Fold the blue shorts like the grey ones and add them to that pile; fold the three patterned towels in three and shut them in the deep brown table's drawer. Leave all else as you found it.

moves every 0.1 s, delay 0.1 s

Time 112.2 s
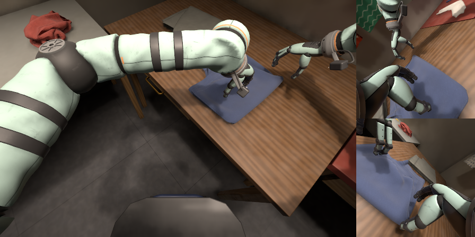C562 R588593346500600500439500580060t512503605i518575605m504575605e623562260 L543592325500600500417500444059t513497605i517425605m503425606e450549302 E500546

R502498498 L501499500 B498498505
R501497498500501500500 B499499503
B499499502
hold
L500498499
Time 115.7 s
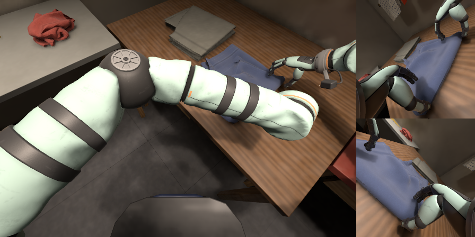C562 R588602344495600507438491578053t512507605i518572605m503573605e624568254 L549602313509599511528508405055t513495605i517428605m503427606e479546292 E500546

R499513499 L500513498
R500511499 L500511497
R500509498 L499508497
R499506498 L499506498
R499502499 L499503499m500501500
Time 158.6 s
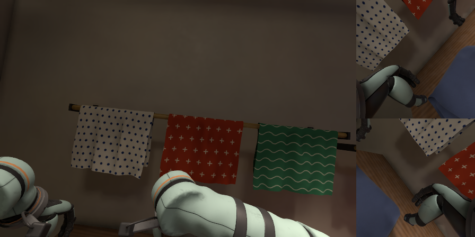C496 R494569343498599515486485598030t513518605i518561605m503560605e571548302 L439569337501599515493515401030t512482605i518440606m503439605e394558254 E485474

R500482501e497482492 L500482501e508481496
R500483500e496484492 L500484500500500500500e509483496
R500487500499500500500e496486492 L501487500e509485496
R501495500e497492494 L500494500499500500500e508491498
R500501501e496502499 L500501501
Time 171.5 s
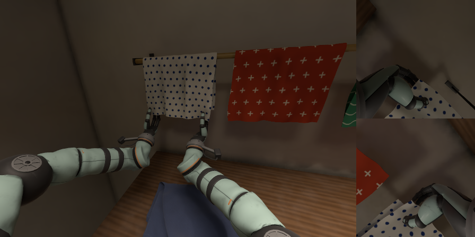C522 R521552384514412545527547584040t513513604i518565605m503566605e531566278 L470549399514412545474453416040t513487604i518435605m504434605e424545302 E511505

Rt500502500i500498500m500498500 Lt500495500i500503500m500502500
Rt500510498i500494499m500496499 Lt501484496i500511498m500507499
Rt499498500i500500501m500500501 Lt499505502i500498501m500499501
Ri500501500 Lt499503501i500499501m500499501
Rt500505500i500496500m500498500 Li500497501m500499501
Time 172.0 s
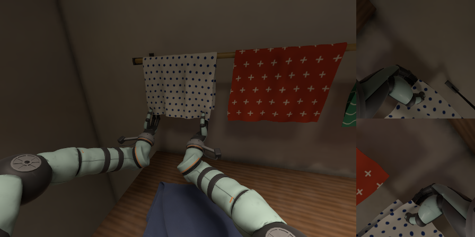C522 R521551384514412545527547584028t513521603i518560605m503563605e533566278 L469549399514412545474453416019t514474603i518444604m504440605e424545302 E511505

R502497495t500501501i500497500m500497500 Lt500501500i500501500m500501500
Rt500502500i500497500m500498499 Lt501493499i500505499m500503499
R502497494t501514496i499490497m500493498 Lt500500501i500501500m500503500
Rt500500501i500499500m500497500 Lt500495499i500503499m500502499
Rt500500501i500500501m500496501 L501497498t501487496i500508498m500505499
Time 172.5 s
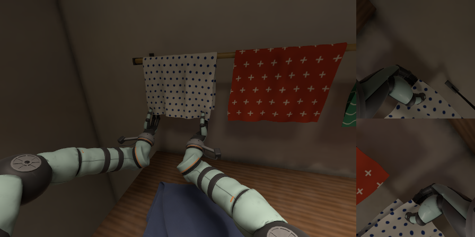C522 R520551384514412545527547584022t513523604i518556605m503560605e534565279 L469549399514412545474453416022t513476604i518443605m504440605e424545302 E511505

R502497495t500497501i500502501m500501501 Lt499500500i500501500m500504500
Rt501512497i500492498m500496499 Lt501492498i500505499m500503500
Rt500503499i500497499m500499499 Lt499507502i500497502m500500501
Rt499497501i500501501m500500501 Li500497501
Rt499494502m500501501 Lt499505501i500497501
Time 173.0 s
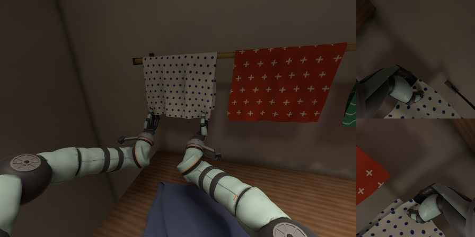C522 R521551384514412545527547584010t513531603i517550604m503556604e535565279 L469549399514412545474453416011t513470603i518448604m504444605e424545302 E511505

Rt500504499i500498500m500498500 Lt501493498i500505498m500503499
Rt500500501i500499500m500497500 Lt500499500i500502500m500503500
Rt501507498i500494498m500497499 Lt501493498i500505499m500503499
Rt500497501i500501500m500498500 Lt502484494i500510497m500506498
Rt500499500m500499500 Lt500503501i500499500m500499500
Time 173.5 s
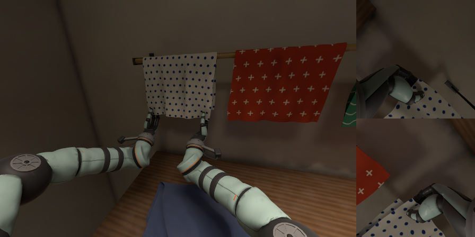C522 R521551384514412545527547584012t513528604i517551605m503554605e535565279 L469549399514412545474453416011t513471603i518448605m504446605e424545302 E511505

R502497495m500501501 Lt500498500i500502500m500502500
Rt501509497i500495498m500498499 Lt501488495i499509497m500505499
Rt500500501i500499500m500497500 L501497497t504473485i499519491m500511496
Rt501508498i500496499m500496499 Lt503475486i499518492m500511496
Rt502517493i499490497m501493498 Lt500505502i500498501m500497501
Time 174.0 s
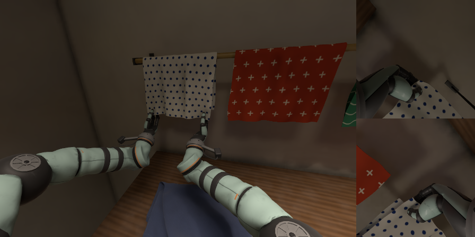C522 R521551384514412545527547584006t513532603i517549604m503552605e536564280 L469549399514412545474453416000t513462601i517454603m504453603e424545302 E511505

Rt500501500i500501501m500499500 Lt501497500i500504499m500500501
Rt501510496i500494498m500496499 Lt502485494i500512495m501504499
R501497495t503521489i500485493m500493497 Lt503480490i499516493m501507497
Rt504527484i499481490m500490495 Lt503482490
Rt503523487i499483492m500493497 Lt501486493i497512495m500505498
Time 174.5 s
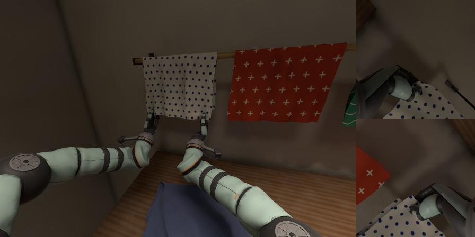C522 R520551384514412545527547584000t514538602i518548604m503546603e536564280 L469549399514412545474453416000t514461601i520454604m504454604e424545302 E511505

Rt502519490i497485493m501496498 Lt499491496i494506498m500502500
R502498496t502514492i499487494m501497499 Lt498495498i495504499m499500501
Rt505521487i502481491m501494497 Lt502485493i497512495m500503499
Rt505523486i501480490m501492497 Lt504475484i497520489m500507496
R502497495 Lt504474484i497521489m501508496
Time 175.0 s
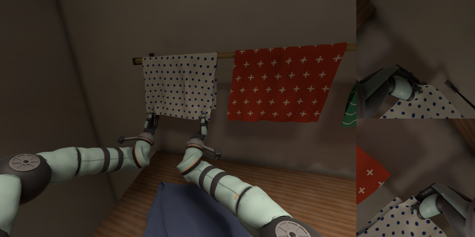C522 R520551384514412545527547584000t513541601i518548604m503545603e536564280 L470549399514412545474453416000t513461602i519455605m503457603e424545302 E511505

Ri499479489
Rt505523485
Rm500491495 Li498521488
Lt504474483m499508496
Rt504523485
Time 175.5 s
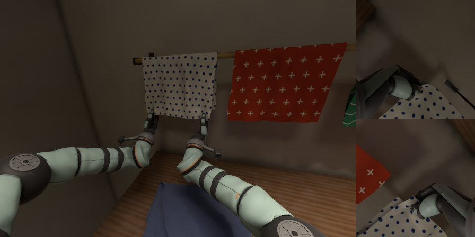C522 R520550384514412545527547584000t513542601i519547604m505545604e537564280 L469549399514412545474453416000t514460602i518455605m505457603e424545302 E511505

Li498522488
hold
hold
hold
R500497490 L499497491
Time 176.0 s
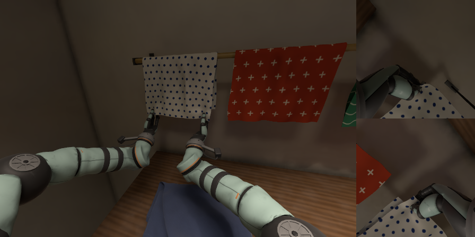C522 R520550384514412545527547584000t513542601i519547604m505545604e537564280 L470549399514412545474453416000t513460602i518455605m503458603e424545302 E511505

R498496483 L496496484499500500500
R496494474499500501500e533492506 L493494477498500500500
R494492468498500501500e533492504 L491492471498500501500e478485490
R493489467498500501500e526495501 L490489469498500501500e478484488
R494487469498500501500 L491487470e478487487
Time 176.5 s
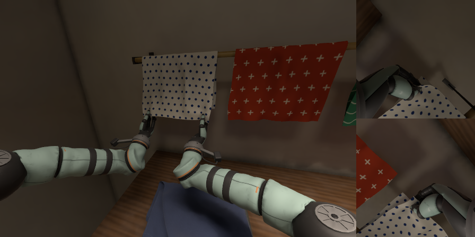C522 R518548374515413547526550583000t513542601i519547604m505545604e552560282 L466547390514413548474450417000t513460602i518455605m503458603e415539298 E511505

R494487471498500500500 L492487471499501501500e479489487
R495486472498500500500 L493487473498501501500e481488487
R495484473498500501500e505499500 L493484475498500501500e483487486
R495481474498500501500e506499499 L493481475498500501500
R496479475498500501500e506497500 L493479475497500501500
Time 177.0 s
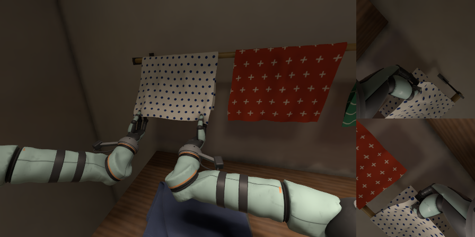C522 R514542359516416552525555580000t513542601i519547604m505545604e561559282 L462541375516416552475446420000t513460602i518455605m503458603e403531290 E511505

R496477476498500501500 L494476477497500501500
R497474477498501501500 L495473479498500501500
R497472478498501502500 L495472479498500501500
R497472480497500502500 L495472480497500501500
R497472481497500501500 L496471482497500501500
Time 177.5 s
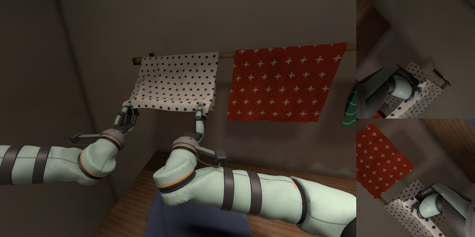C522 R512530347518420557524559577000t513542601i519547604m505545604e564556282 L458529363517419557476441423000t513460602i518455605m503458603e393525279 E511505

R498472482498500501500 L497471483497500501500e492489483
R499472484498500501500e497488500 L497471484498500501500
R500471485498500501500e496486500 L498471485498500501500
R500470485498500501500e495487500 L498470486497500501500
R500471486497500501500e494488500 L498470487497500501500
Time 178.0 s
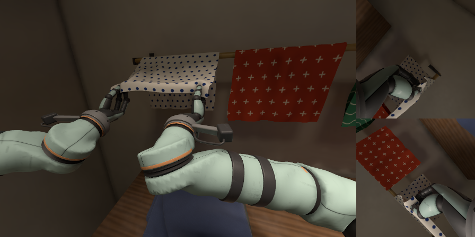C522 R510515338519423561523564573000t513542601i519547604m505545604e562551282 L457514355519423561477436427000t513460602i518455605m503458603e387519269 E511505

R500469486497500501500 L498469487497500501500e494499491
R501469487497500501500 L499468487497500501500e495501494
R501469488498500501500 L499468489498499501500e498500497
R502471489498500501500 L500470491498499501500e499500499
R502474492498501501500 L500474493498500500500e501499500
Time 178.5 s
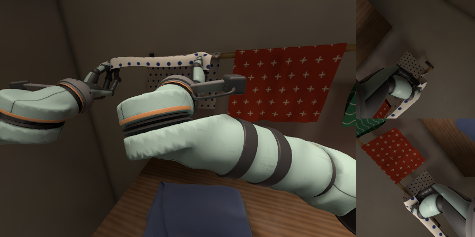C522 R510499332520427566522569569000t513542601i519547604m505545604e558543282 L456499349521427565478431431000t513460602i518455605m503458603e384519264 E511505

R502480494499501501500 L500479495499500500500e501498500
R502486495499500501500 L500484496499500500500e502498502
R502492497
L500496499
hold
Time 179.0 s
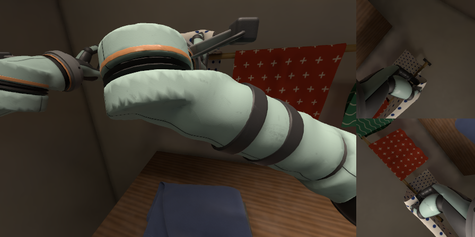C522 R510490330521430568521571567000t513542601i519547604m505545604e556538281 L456490347521429567478429433000t513460602i518455605m503458603e384518263 E511505

hold
hold
hold
hold
hold
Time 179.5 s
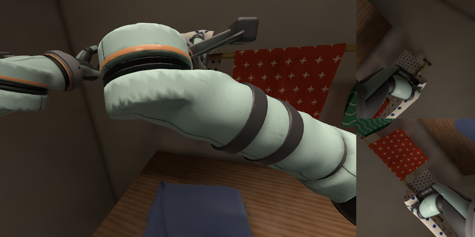C522 R510490330521430568521571567000t513542601i519547604m505545604e556538281 L456490347521429567478429433000t513460602i518455605m503458603e384518263 E511505

hold
hold
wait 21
B497500500
B487500500
B473501500
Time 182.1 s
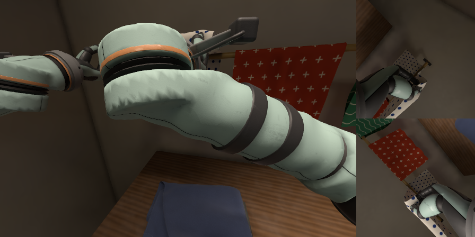C522 R510490330521430568521571567000t513542601i519547604m505545604e556537281 L456490346521429568478429433000t513460602i518455605m503458603e384518263 E511505

R500495491 B460502500
B450502500
B444501500
B445501500
B450502500
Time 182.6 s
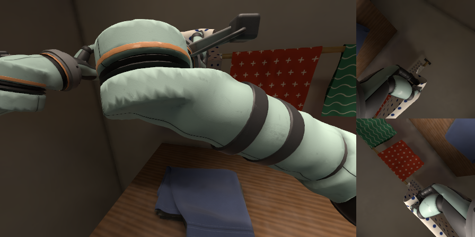C522 R510489329521429567521571568000t513542601i519547604m505545604e556538285 L456490346521429567478430432000t513460602i518455605m503458603e385518267 E511505

B459502500
B472501500
B486500500
hold
hold
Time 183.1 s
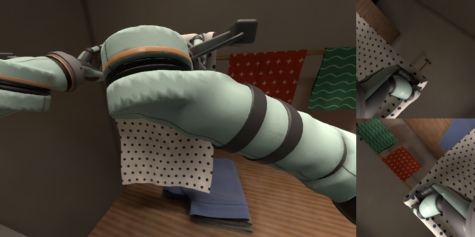C521 R510490331521429568521571567000t513542601i519547604m505545604e556538283 L456490347521429567478430432000t513460602i518455605m503458603e385518266 E511505

hold
hold
hold
hold
hold
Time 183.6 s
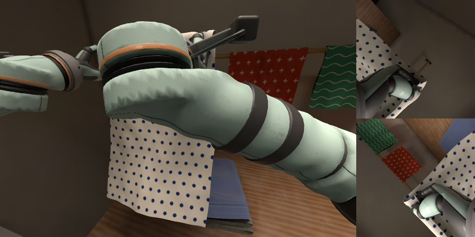C522 R510490330521429568521571567000t513542601i519547604m505545604e556538281 L456490346521429567478429433000t513460602i518455605m503458603e384518264 E511505

hold
hold
R501498498 L501498498
hold
hold
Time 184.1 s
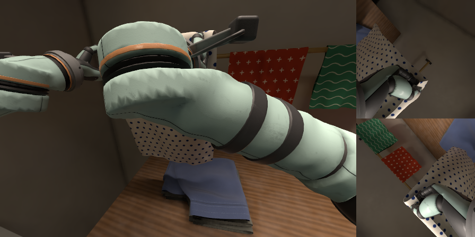C522 R510490330521429568521571567000t513542601i519547604m505545604e556537281 L457490346521429567478429433000t513460602i518455605m503458603e384518263 E511505

L500498499
hold
R501499498
hold
hold
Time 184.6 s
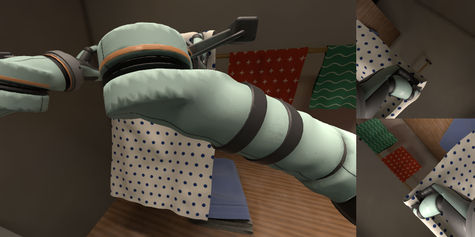C522 R510490330521429568521571567000t513542601i519547604m505545604e555538281 L456490346521429567478429433000t513460602i518455605m503458603e384518263 E511505

hold
hold
hold
hold
hold
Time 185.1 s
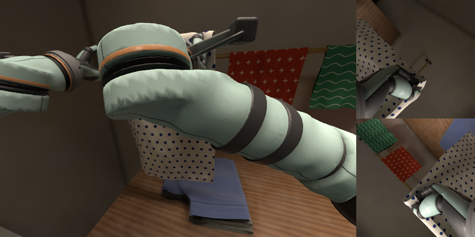C522 R510490330521429568521571567000t513542601i519547604m505545604e555538281 L456490346521429567478429433000t513460602i518455605m503458603e384518263 E511505

hold
hold
hold
hold
hold
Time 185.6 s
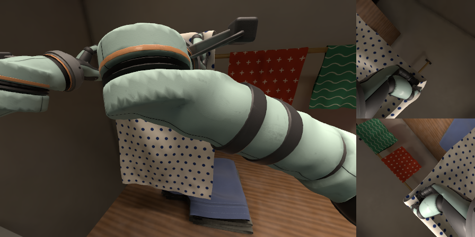C522 R510490330521429568521571567000t513542601i519547604m505545604e555538281 L456490346521429567478429433000t513460602i518455605m503458603e384518263 E511505

hold
hold
hold
hold
hold
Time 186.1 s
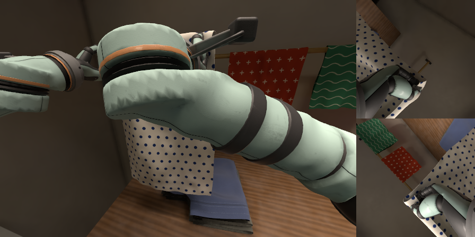C522 R510490330521429568521571567000t513542601i519547604m505545604e555538281 L456490346521429567478429433000t513460602i518455605m503458603e384518263 E511505

hold
hold
hold
hold
hold
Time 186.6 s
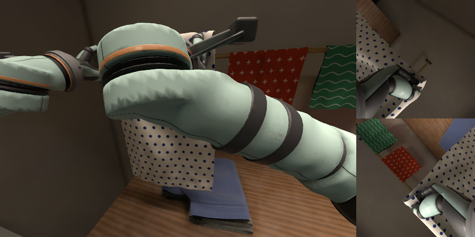C522 R510490330521429568521571567000t513542601i519547604m505545604e555538281 L456490346521429567478429433000t513460602i518455605m503458603e384518263 E511505

hold
hold
hold
hold
hold
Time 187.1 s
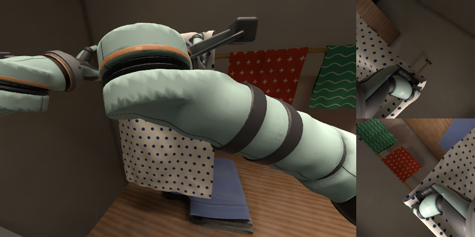C522 R510490330521429568521571567000t513542601i519547604m505545604e555538281 L456490346521429567478429433000t513460602i518455605m503458603e384518263 E511505

hold
hold
hold
hold
hold
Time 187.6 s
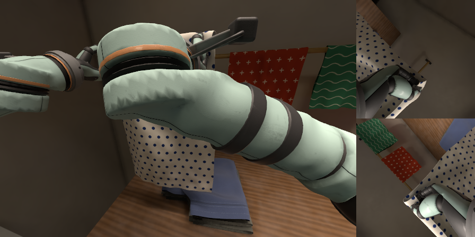C522 R510490330521429568521571567000t513542601i519547604m505545604e555538281 L456490346521429567478429433000t513460602i518455605m503458603e384518263 E511505

hold
hold
hold
hold
hold
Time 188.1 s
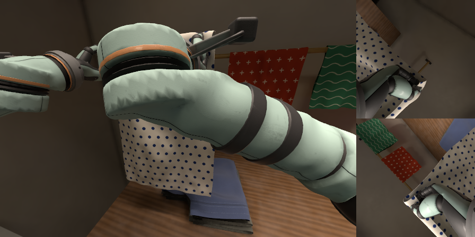C522 R510490330521429568521571567000t513542601i519547604m505545604e555538281 L456490346521429567478429433000t513460602i518455605m503458603e384518263 E511505

hold
hold
hold
hold
hold
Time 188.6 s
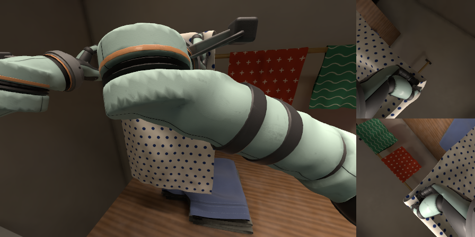C522 R510490330521429568521571567000t513542601i519547604m505545604e555538281 L456490346521429567478429433000t513460602i518455605m503458603e384518263 E511505

hold
hold
hold
hold
hold
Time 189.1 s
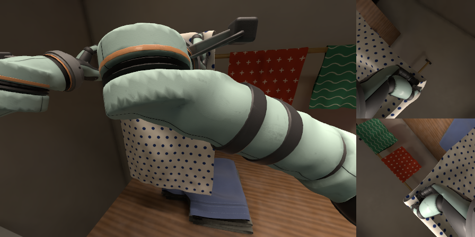C522 R510490330521429568521571567000t513542601i519547604m505545604e555538281 L456490346521429567478429433000t513460602i518455605m503458603e384518263 E511505

hold
hold
hold
B500498500
B500492499
B500482497
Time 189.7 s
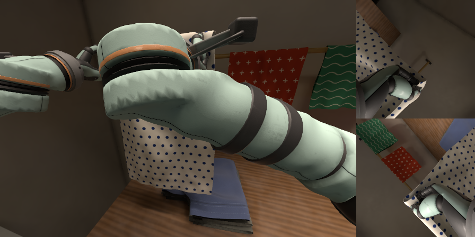C522 R510490330521429568521571567000t513542601i519547604m505545604e556538281 L456490346521429567478429433000t513460602i518455605m503458603e384518263 E511505

B499472495
B499463493
B500455491
B500448490
B499442490
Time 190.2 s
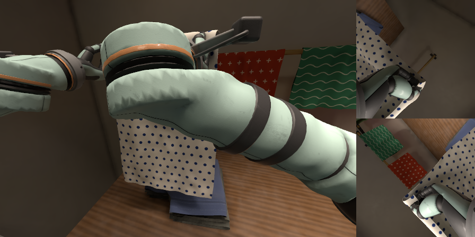C522 R511490330521429568521571567000t513542601i519547604m505545604e557538281 L457490346521429567478429432000t513460602i518455605m503458603e385518264 E511505

B499437489
B499435488
B499433488
B499433488
B499435488
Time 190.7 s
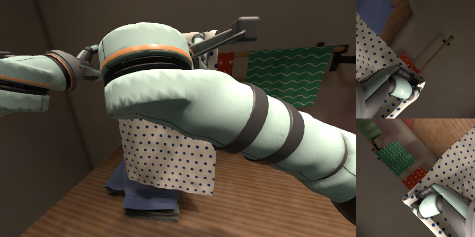C522 R510490330521429568521571567000t513542601i519546604m505545604e556538281 L457490346521429567478429433000t513460602i518455605m503458603e384518264 E511505

B499439489
Ri497480490 B499444490
B499450491
B499457492
Rm499490495 B500466494
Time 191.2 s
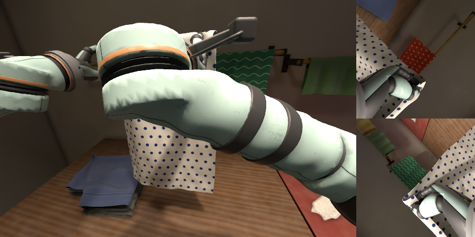C522 R510490330521429568521571567000t513542601i519546604m505545604e554538281 L456490346521429567479429433000t513460602i518455605m503458603e383518263 E511505

Rt504524485 B500475496
B500485497
Ri498480489
hold
Ri498479489
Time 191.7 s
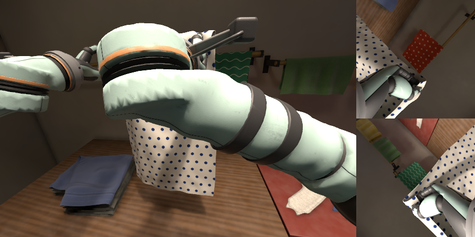C522 R510490330521429568521571567000t512543601i518546604m502545604e554538281 L456490347521429567479429433000t513460602i518455605m503458603e383518264 E511505

hold
hold
hold
hold
hold
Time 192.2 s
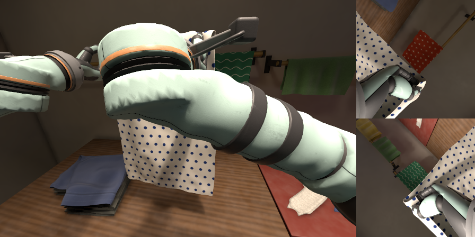C522 R510490330521429568521571567000t512542601i518546605m502545604e555538281 L456490347521429567478429433000t513460602i518455605m503458603e384518264 E511505

hold
hold
hold
E494514
E481541
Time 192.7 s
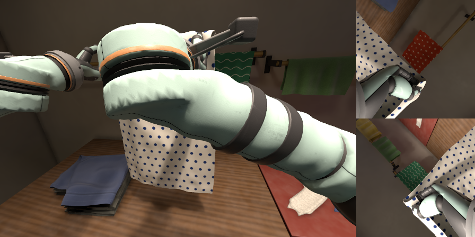C522 R510490330521429568521571567000t512542601i518546605m502545604e556538281 L456490347521429567478429433000t513460602i518455605m503458603e384518263 E511505

E467569
E459584
E463577
E476551
hold
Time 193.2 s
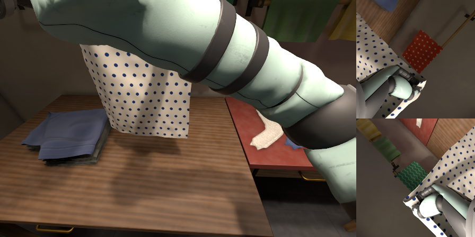C541 R494483333511429570511571570000t512542601i518546605m502545604e547531291 L439483341510429570489429430000t513460602i518455605m503458603e380511248 E502523

hold
hold
hold
hold
hold
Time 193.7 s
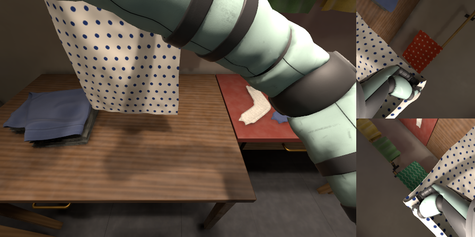C546 R490481333508429570508571570000t512542601i518546605m502545604e544529294 L434481339508429570491429430000t513460602i518455605m503458603e379509244 E500529

hold
hold
hold
hold
R505500496 L505500496499500500500
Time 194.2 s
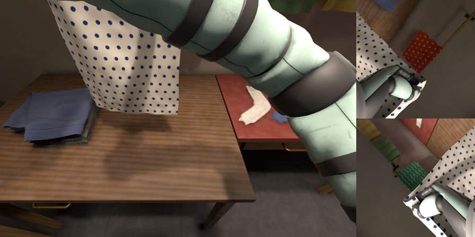C546 R490481333508429570508571570000t512542601i518546605m502545604e544529294 L434481339508429570492429430000t513460602i518455605m503458603e379509244 E500529

R509503494499499500500 L509503492498499500500
R515506491497498500500 L514505488498499501500
R519508489496498501500 L518507486497498501500
R520509489496499501500 L519508484496498500500
R520509488496499500500 L518509484496498500500e505496507
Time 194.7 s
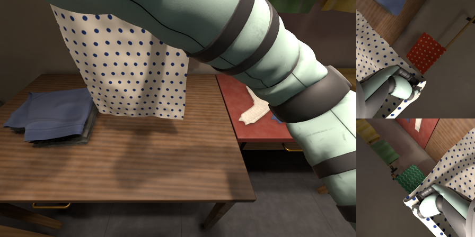C546 R496485330506433574506574567000t512542601i518546605m502545604e547534295 L441485335506432573494426433000t513460602i518455605m503458603e380508245 E500529

R519509488496499500500 L518509485496498500500e507496510
R519509488496499501500 L519509485496498500500e509493509
R519509488497498501500 L518508485496498500500
R519509488497498501500 L518508485496498500500
R520509488496499501500 L519508484496498501500e511493512
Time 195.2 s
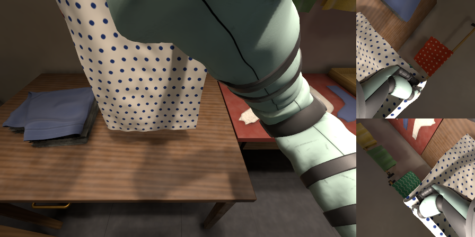C546 R506491324503438579503579562000t512542601i518546605m502545604e549546296 L450491327503438579496421438000t513460602i518455605m503458603e384504248 E500529

R519508488496499500500 L519508484496498501500
R519508488497499500500 L518509485496498500500
R519509488497499501500 L518509485496498500500e515491512
R518509489496499501500 L517507486497498500500e513493513
R515507490497500501500 L514506488497499500500e513494511
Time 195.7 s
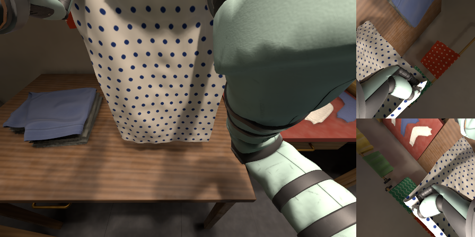C546 R516497318500444583501583556000t512543601i518546605m502545604e538562293 L460497319501444583500417444000t513460602i518455605m503458603e391499254 E500529

R512505492498500501500e484513490 L511504491498499500500e510494507
R509503494e489509493 L508503494498499500500
L504501496
Rt506524484
hold
